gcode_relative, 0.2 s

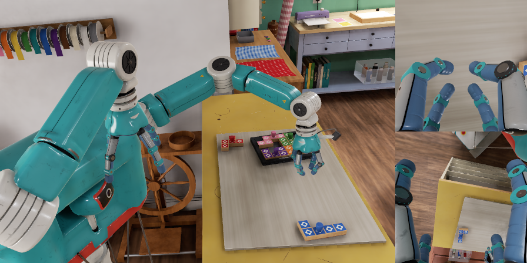R 288 31 374, 0 0 -100, 0 100 0, 126, tips 0 -73 123, 72 0 123, 0 72 123, -72 0 123. L 516 505 104, 12 -6 -99, 96 -25 13, 30, tips 0 22 123, 21 0 123, 0 -21 123, -22 0 123. Base. Camera 752 -352 770, -52 69 -51, 82 56 -9

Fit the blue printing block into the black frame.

T2 G91 G1 X27.1 Y-46.8 Z-0.5 A0.3 B-1.8 C-10.3 S30.1
